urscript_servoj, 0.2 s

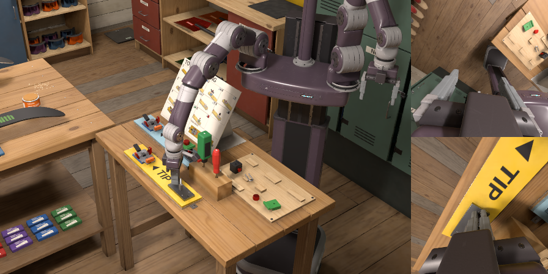R joints 19 63 42 45 0 31 57, 489 -338 33, -1 0 -100, -97 -24 1, 8. L joints 38 -5 -2 135 0 52 -37, 249 333 429, 0 0 -100, 0 -100 0, 94. Torso joints 899. Base. Camera 2002 431 1346, -77 -33 -55, -39 92 0
servoj([0.3348, 1.0917, 0.7294, 0.7816, -0.0033, 0.5454, 0.9922]) # right
rq_move(233) # right
servoj([0.6547, -0.0822, -0.0394, 2.3562, -0.0060, 0.9072, -0.6508]) # left
rq_move(0) # left
set_torso([0.899])
set_base([0.000, 0.000, 0.0000])

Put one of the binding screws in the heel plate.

servoj([0.3345, 1.1067, 0.7235, 0.7717, -0.0025, 0.5427, 0.9923]) # right
rq_move(254) # right
servoj([0.6520, -0.0799, -0.0392, 2.3542, -0.0067, 0.9073, -0.6478]) # left
